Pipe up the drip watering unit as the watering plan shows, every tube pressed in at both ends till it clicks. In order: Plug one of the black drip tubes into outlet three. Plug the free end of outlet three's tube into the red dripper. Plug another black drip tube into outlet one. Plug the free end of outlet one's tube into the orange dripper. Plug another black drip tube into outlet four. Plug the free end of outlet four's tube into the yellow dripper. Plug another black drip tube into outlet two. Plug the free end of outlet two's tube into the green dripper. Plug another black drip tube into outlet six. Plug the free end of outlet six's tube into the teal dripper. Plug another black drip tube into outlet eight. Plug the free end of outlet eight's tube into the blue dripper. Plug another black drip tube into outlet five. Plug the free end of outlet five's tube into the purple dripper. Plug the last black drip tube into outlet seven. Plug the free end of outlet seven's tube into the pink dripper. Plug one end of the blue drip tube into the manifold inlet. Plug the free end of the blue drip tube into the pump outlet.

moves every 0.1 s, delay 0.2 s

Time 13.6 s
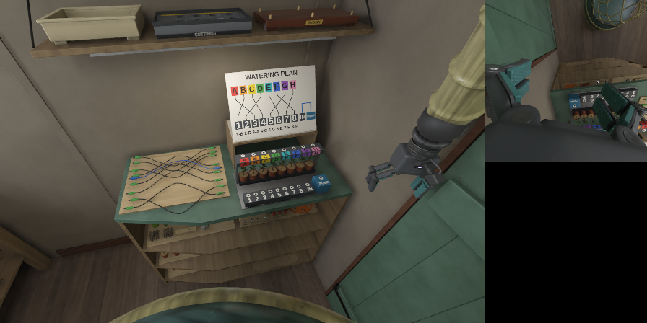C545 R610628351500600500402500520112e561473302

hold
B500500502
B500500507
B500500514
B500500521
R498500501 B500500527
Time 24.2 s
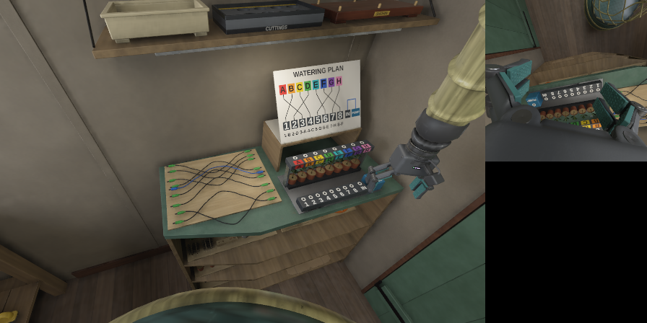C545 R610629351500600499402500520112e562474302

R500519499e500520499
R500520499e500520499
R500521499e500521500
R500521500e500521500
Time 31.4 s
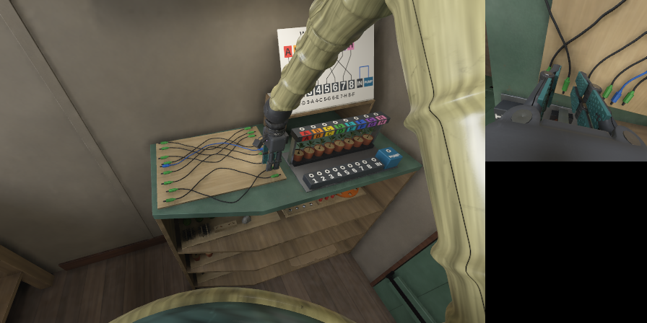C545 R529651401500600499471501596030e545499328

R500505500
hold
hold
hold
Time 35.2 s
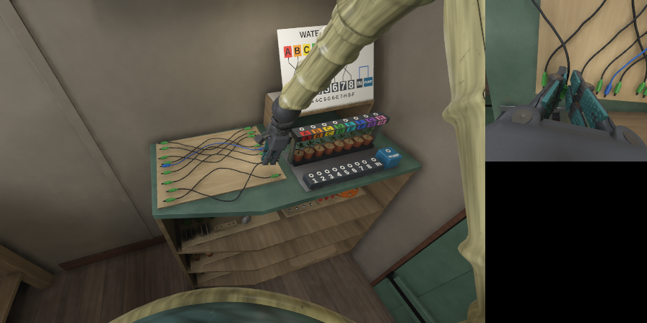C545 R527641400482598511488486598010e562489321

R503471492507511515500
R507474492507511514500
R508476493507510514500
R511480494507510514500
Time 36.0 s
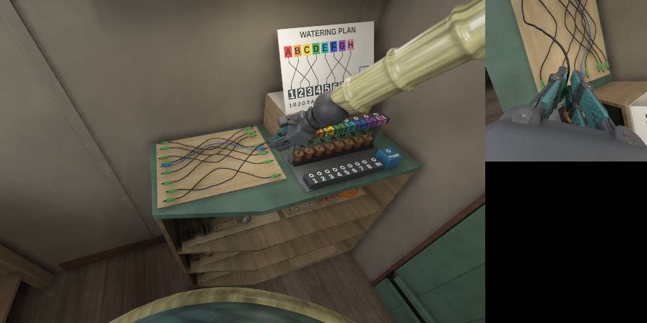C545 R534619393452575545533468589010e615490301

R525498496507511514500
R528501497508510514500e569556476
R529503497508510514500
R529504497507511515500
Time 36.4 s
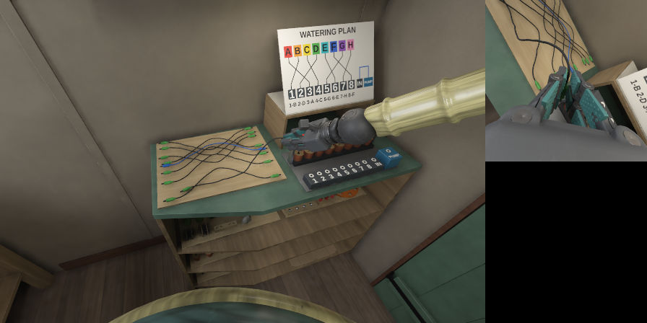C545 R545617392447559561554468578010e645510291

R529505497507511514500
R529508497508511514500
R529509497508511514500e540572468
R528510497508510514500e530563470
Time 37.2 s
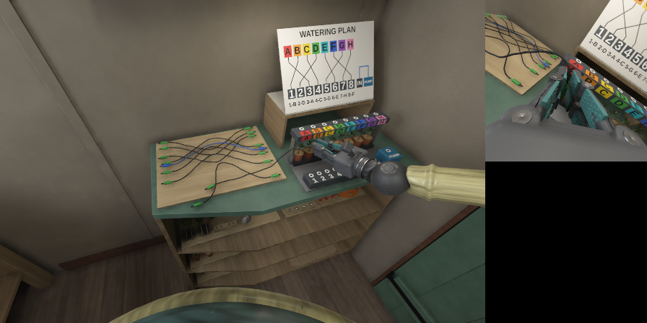C545 R570624389455521587586483549010e678562267

R522518498508510513500
R517520498506509511500
R512520500505507509500
R506518501503504505500
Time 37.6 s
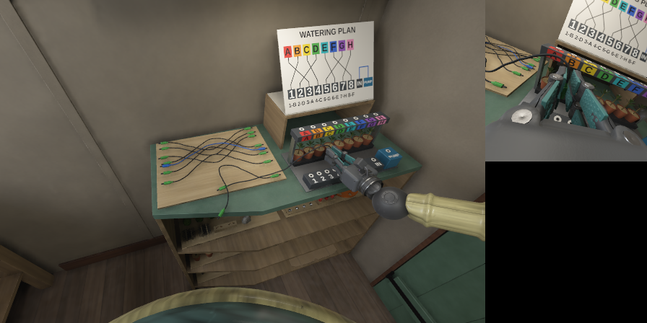C545 R579631389465506594593495535010e681578263

R501513501
R498506501
R498503501500500500500
hold
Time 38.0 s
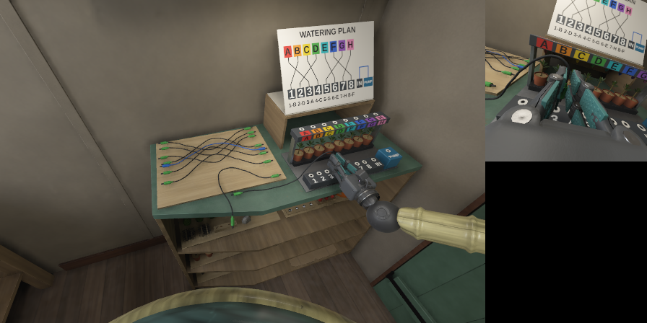C545 R582637389470500595595500530010e680582264

hold
hold
hold
hold
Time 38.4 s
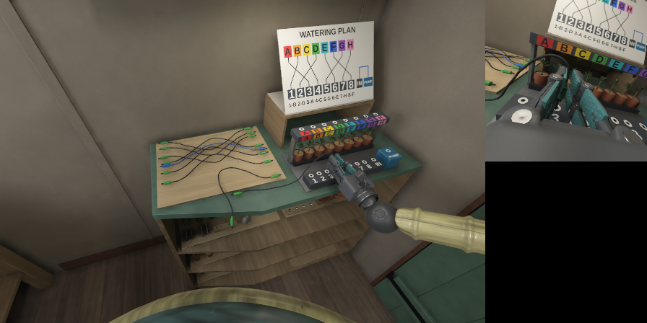C545 R582638389470500595595500530010e680583265

R499499500
R498499500
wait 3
R497501500
R495502501
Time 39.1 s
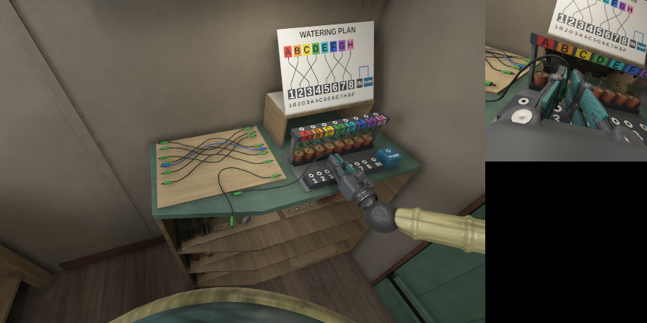C545 R581638389470500595595500530010e680583265

R495501501
R497500501
hold
hold
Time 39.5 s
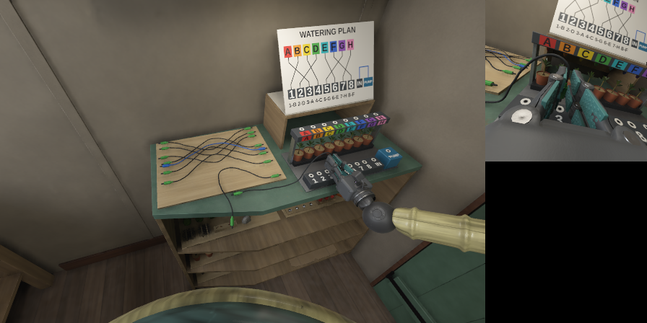C545 R580638389470500595595500530010e680583267

R501503500
R502506500
R502507501
R502507501
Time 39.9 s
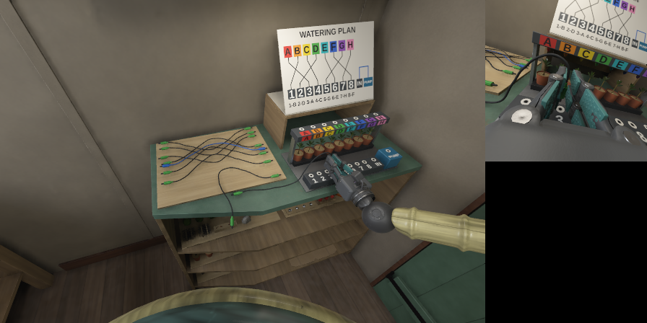C545 R580639390470500595595500530010e680583267

R501507500
R499506500
R499505500
R499505500
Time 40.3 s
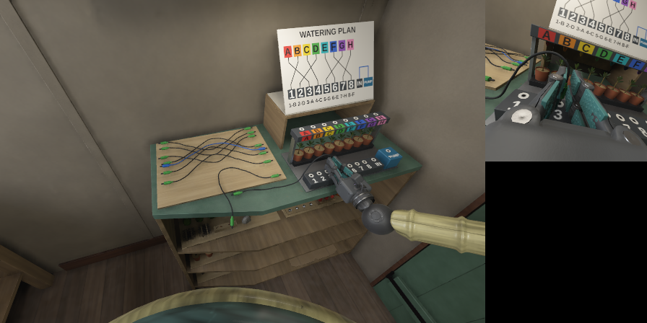C545 R581642390470500595595500530010e679585267

R499506500
R499508501
R499508500
R499509500
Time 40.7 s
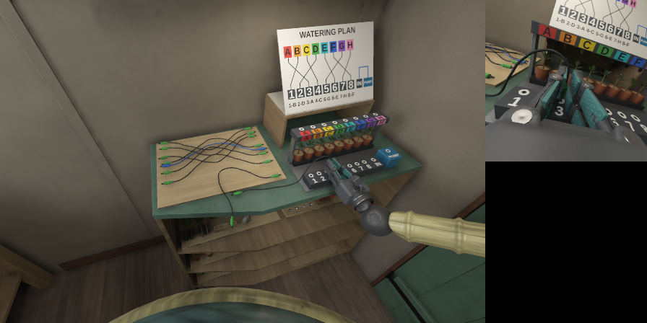C545 R581644390470499595595500530010e679586268

R499510501
R499510501
hold
hold
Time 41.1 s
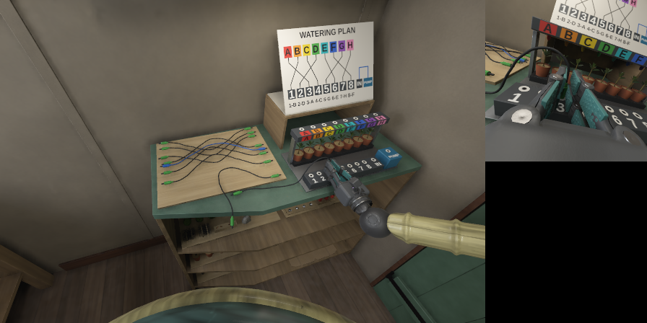C545 R581646390470498595595500530010e679587269

R499503500
R499499499
R499498499
hold
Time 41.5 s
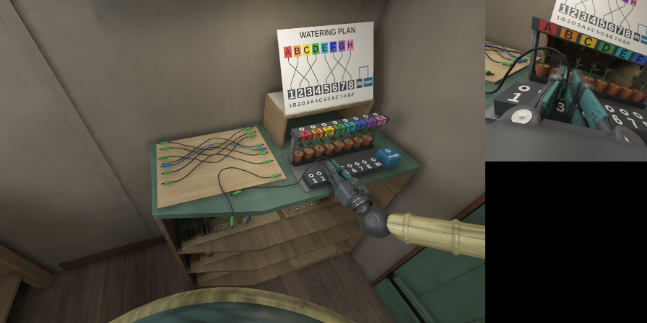C545 R581645390470499595595500530010e679586268

hold
R499499499500499500511
hold
hold
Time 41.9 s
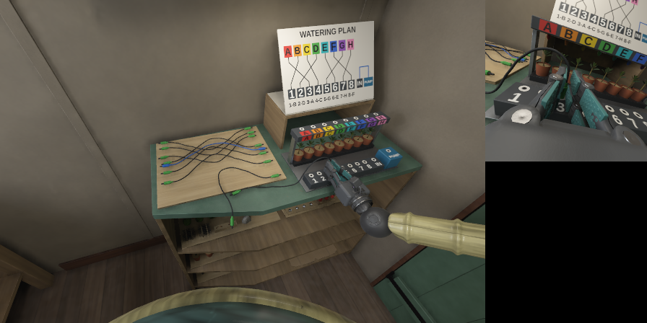C545 R581645390469500595595500531011e679586268

hold
hold
R499500500
hold
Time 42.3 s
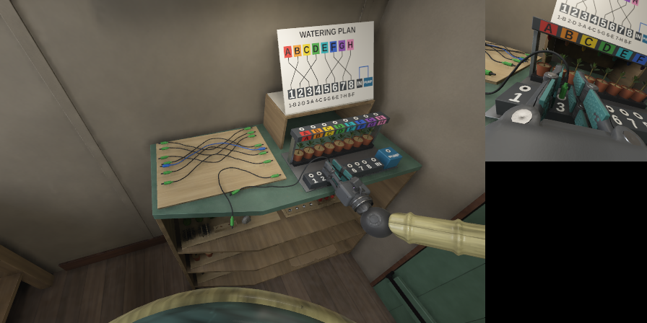C545 R581645389469500595595500531022e679586268

hold
hold
hold
R504498486495499502500
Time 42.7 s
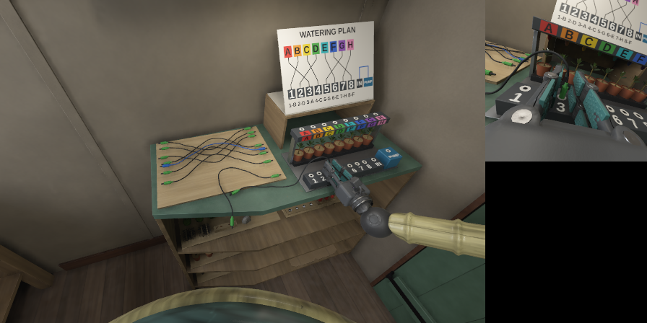C545 R581645390469500595595500531022e679586268

R507495474489499504500
R501490472486500505500
R489488478484500506500
R480486486482500507500
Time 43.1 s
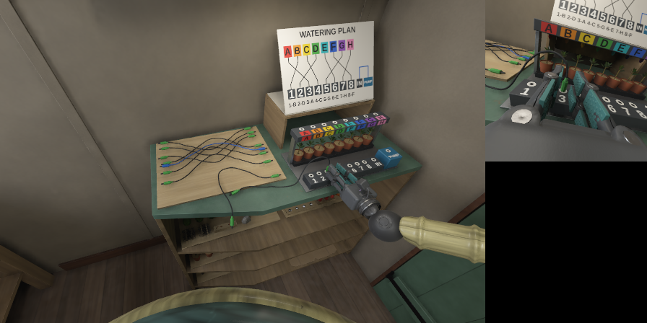C545 R582643380468513594595511531022e682582259

R475485489482501507500
R473484490482502507500
R472485491482502507500
R471485493482502506500
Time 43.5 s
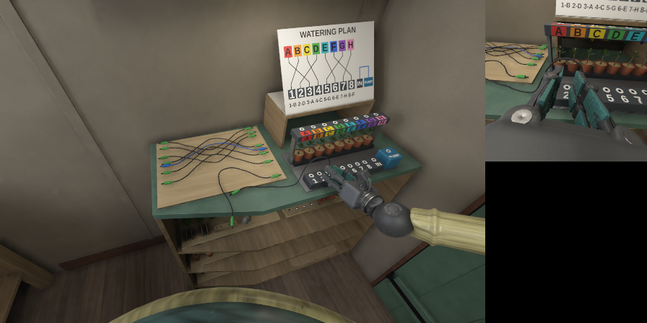C545 R572636375467534588593529523022e681570260

R470485493482503506500
R469487494482503506500
R469489495482504505504
R467492496482506504500
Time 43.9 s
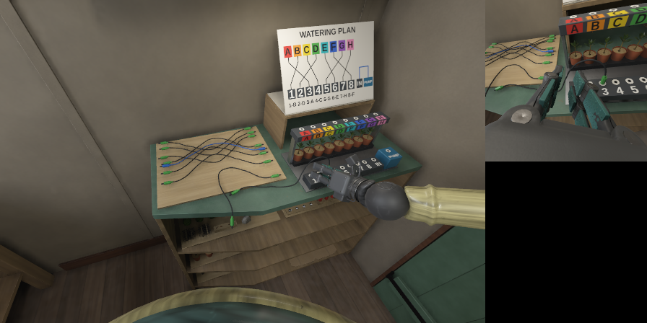C545 R559631372466553578590543510022e675553272

R465495498482507503509e463451542
R465498500482508503500e458453543
R465500501483509502505
R465504502484510501500
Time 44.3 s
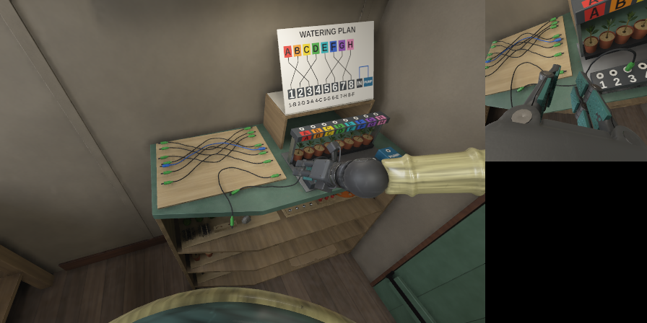C545 R546629371471569566588547490031e660533289

R465506503484511500505
R466507504485511499500
R466508504485511499506
R466509504485511499500
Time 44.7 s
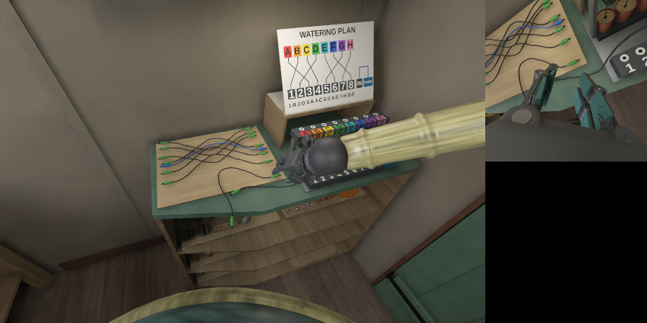C545 R530632372481584550583541463045e639520307

R467509504485511499505
R467509504485511499500
R467509504485511499505
R466509504485511499500
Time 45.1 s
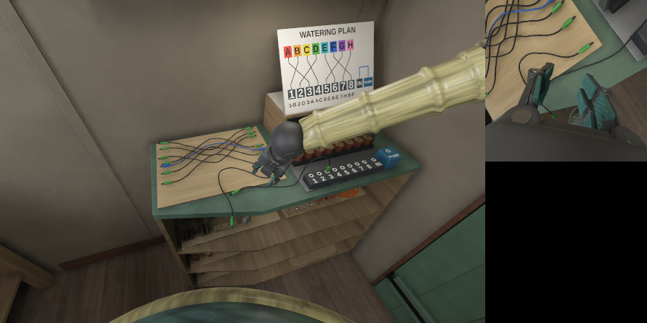C545 R516636374490594532575528441056e619516321

R467511503485511499505
R468513503485511499500
R472515503486511499500
R480519502489509498500
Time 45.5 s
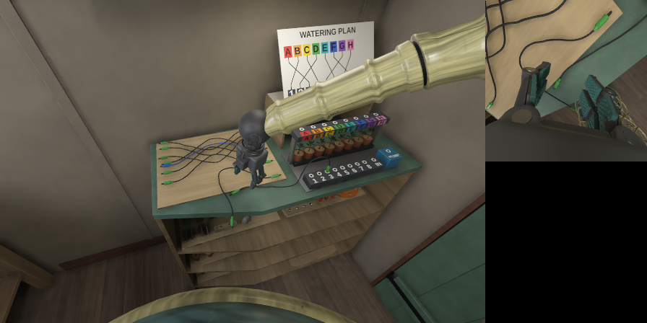C545 R501641376496599511564511424064e602521333

R489523501492507498500
R496519500495505498500
R500512500498503499500
R501506499
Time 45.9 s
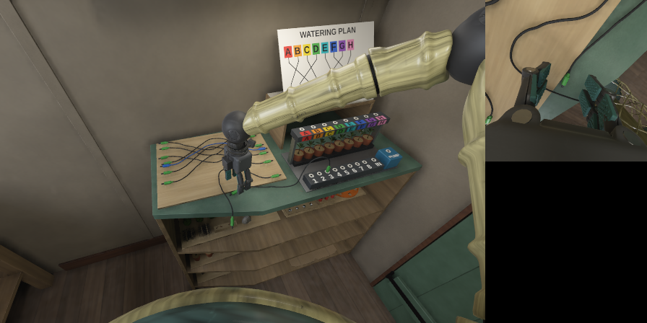C545 R497650376500600500556500417064e594529340

hold
hold
hold
R500500500502501496487
R501500500504503493470
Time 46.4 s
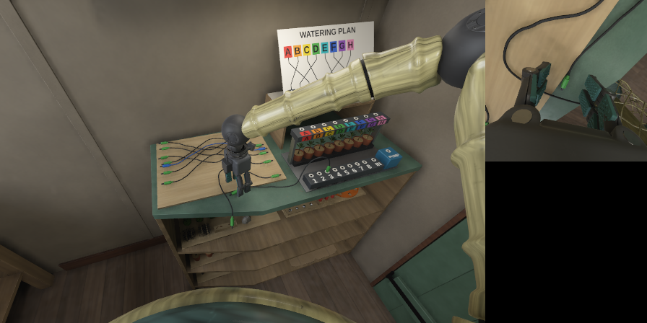C545 R497651376500600500556500417064e593530341

R500500499506504491500
R501501499506504490475
R502504499505503491500
R501506499503503494500
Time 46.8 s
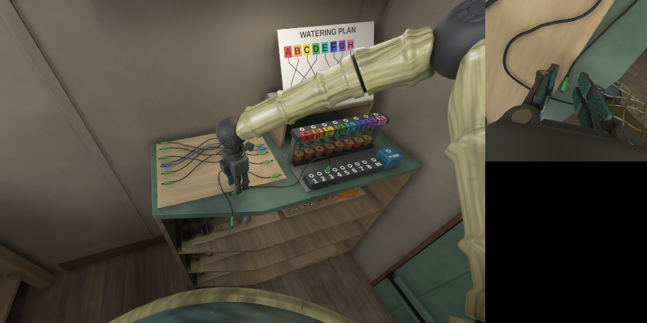C545 R498651376510599506552500415030e583523341

R500507500502502497500
R500506500
R500504499
R500502500
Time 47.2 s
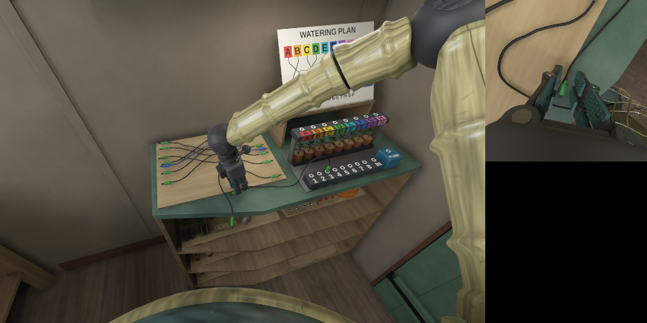C545 R498654376518598510549500413025e577522341

hold
hold
hold
hold
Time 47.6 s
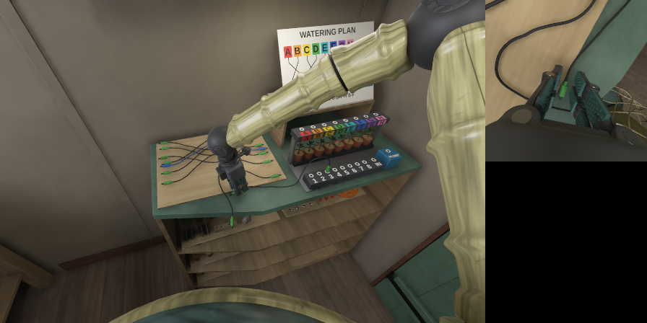C545 R498655376518598510549500413025e577523342

hold
R501500499
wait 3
R501500496500501500492
R502500491499502500500
R503499489499503500500
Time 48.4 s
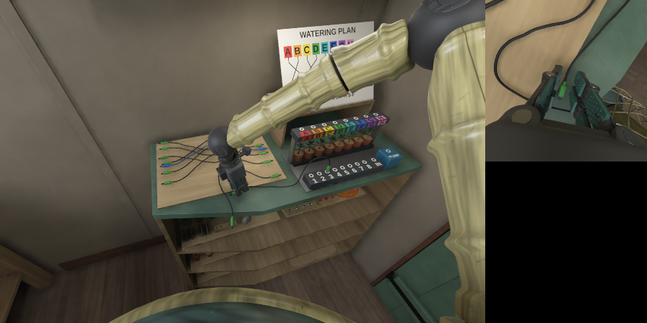C545 R499655376518598510549500413025e577522341

R504500489500505501500
R504503492500504501500
R503505496499502500500
R501506498499501500500
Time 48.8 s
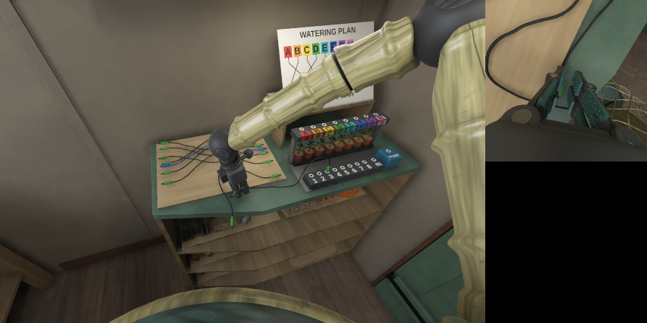C545 R500655371517598509543500410017e579521341

R501506499
hold
hold
R500505499
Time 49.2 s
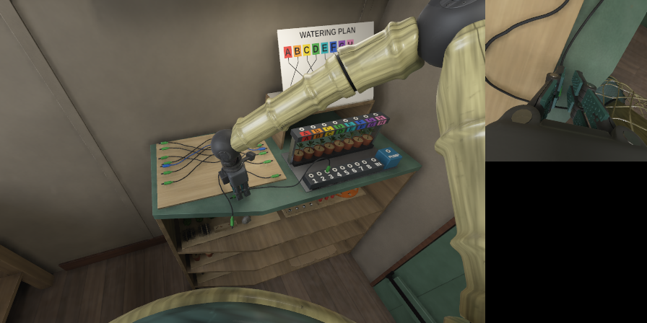C545 R501655371517598508543500410016e579521341

hold
hold
R500502499
R500497500499500499519
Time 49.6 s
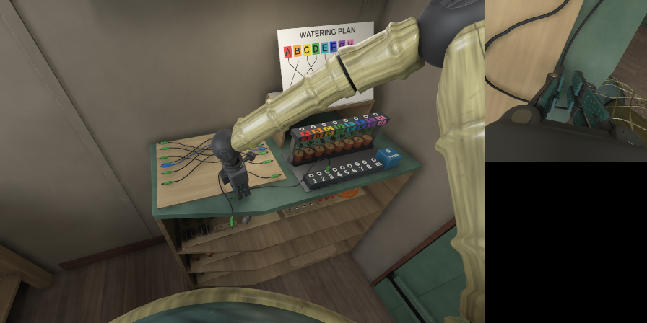C545 R501655371517598508543500409016e579521341

R499495503498501503500
R498496507496502509500
R499498507496501509500
R500499505497501505500
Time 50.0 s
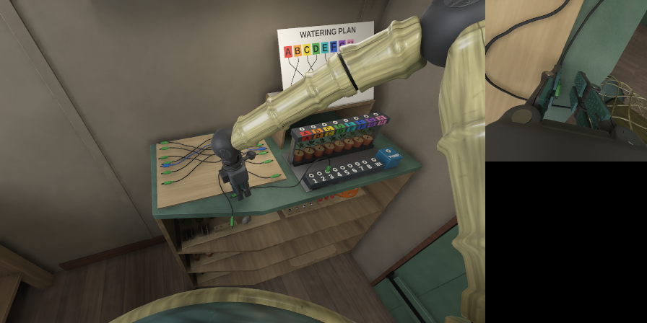C545 R501654372513599506542500409036e585523340

hold
R498500500500500500500
hold
hold
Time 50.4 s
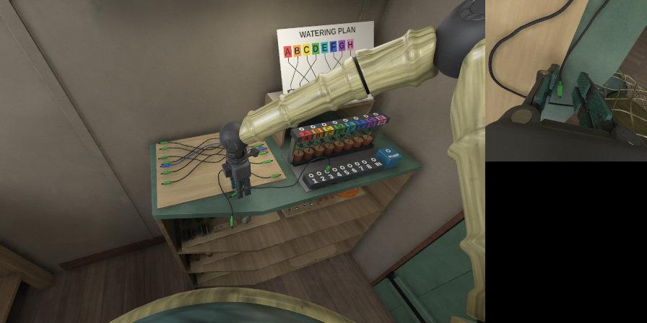C545 R500653373507600502540499409036e588526340

hold
R498499499500499501494
R494499496498497504500
R489499494496494508490
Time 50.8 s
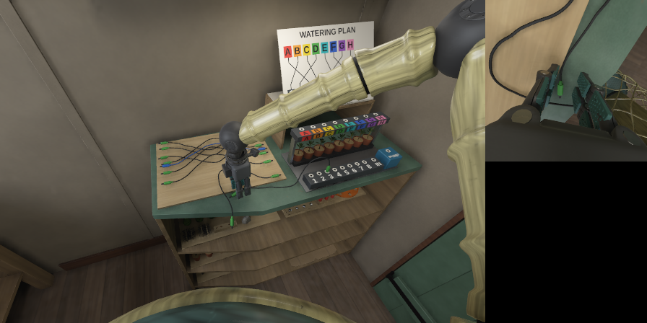C545 R500653373506600502541500409032e589526340

R484498492494491511500
R482498490493490512493
R481498490493491513500
R484499492493492512500
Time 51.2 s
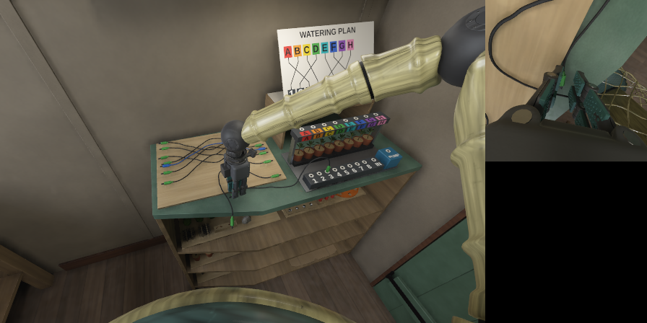C545 R493653370492600494552499414014e596534341

R490504495495494508500
R494510497498497504500
R496511498
R499509499
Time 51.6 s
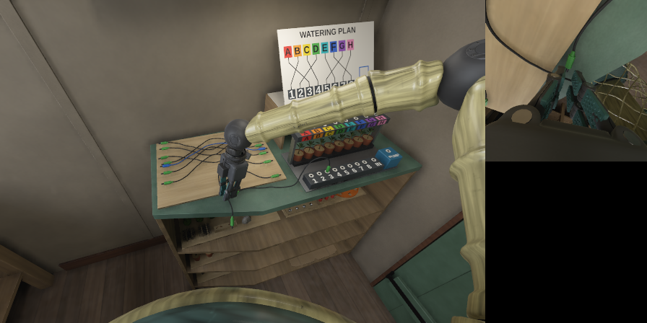C545 R488654367481597486559500419015e601543343

R500505500
hold
hold
R500500499
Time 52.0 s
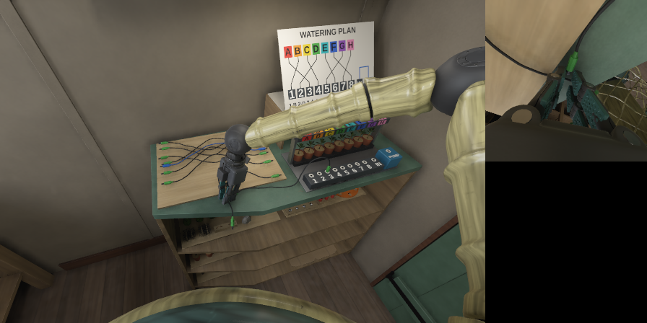C545 R488657367481597486559500419015e601545344

R500500499500500500486
R500500500
hold
hold
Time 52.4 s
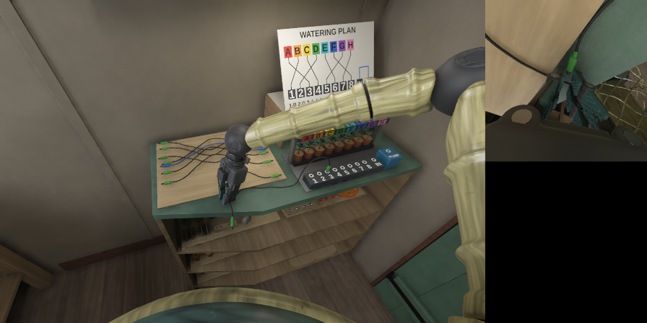C545 R488657367481597486559500419011e601545344

hold
hold
R500493500
R499486502
R497488509500504500500
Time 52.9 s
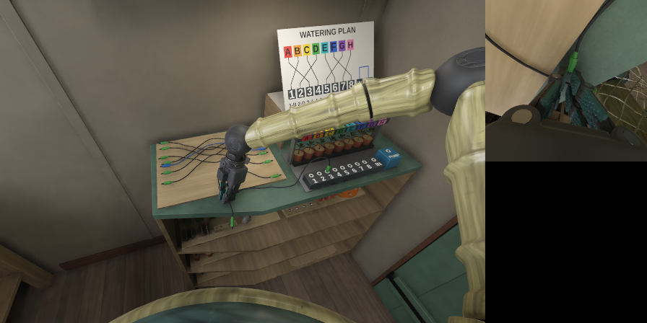C545 R488656367481597486559500419010e601544343

R494494517500507500500
R493499522500508500500
R493501521500508500500
R495504514500506500500
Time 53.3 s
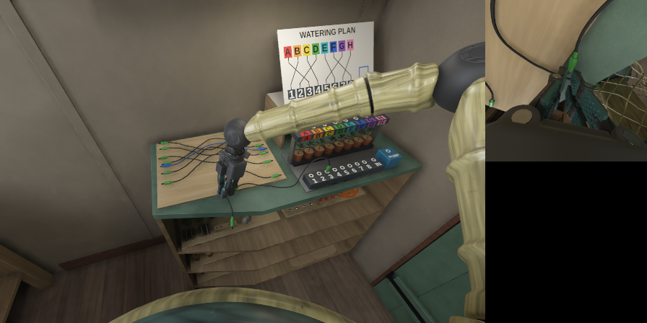C545 R486652373480597488552500415010e599543344

R498506506500503500510
R499504502501500500508
hold
R500499499500500500500
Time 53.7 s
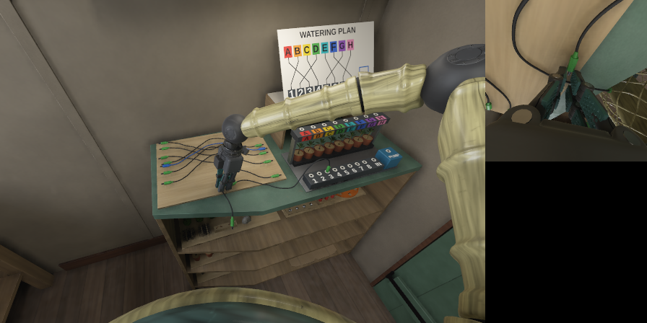C545 R485654377479597489548500412018e597544345

R501498500500500500506
R504492502501500498500
R508485505503500495518
R515488508505500492500e495480495
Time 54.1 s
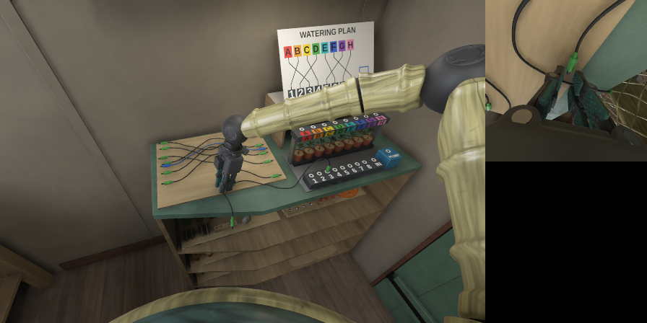C545 R485654378479597489548500412025e597543344

R520496511506500489511
R520501511505500489500
R516500509504500491503
R510500505503500494500
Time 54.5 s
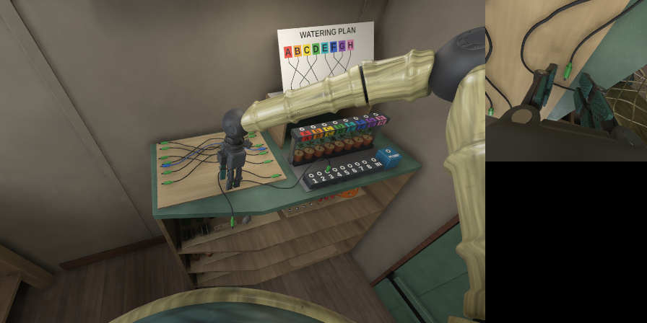C545 R492650382492600496548500412047e593534343

R505499503502500496500
hold
R501500501
hold
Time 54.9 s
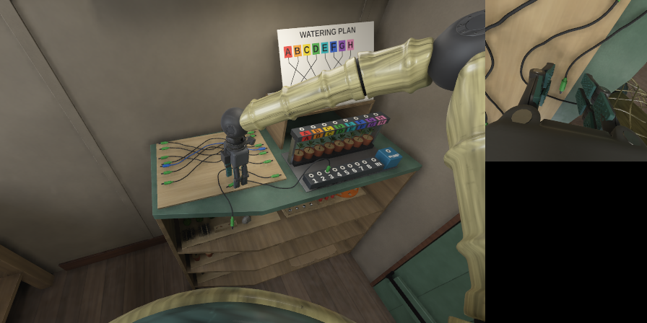C545 R496650384500600500548500412051e591531342

hold
hold
hold
R499503499503499497496
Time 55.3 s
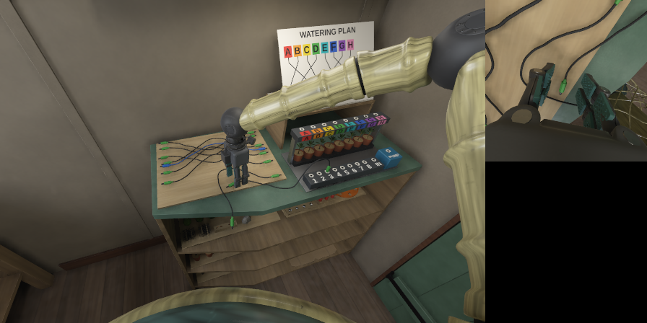C545 R497650384500600500548500412051e591531342

R499505499505499493494
R498508499504499493500
R498510499503499494500
R500509500
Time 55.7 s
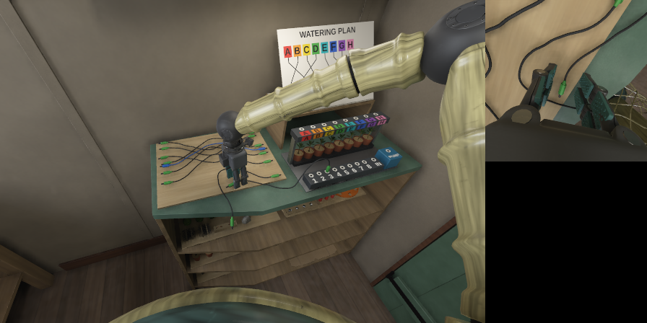C545 R496652384507600505549500413045e585528343

R500506500
R500504500
R499503500
hold
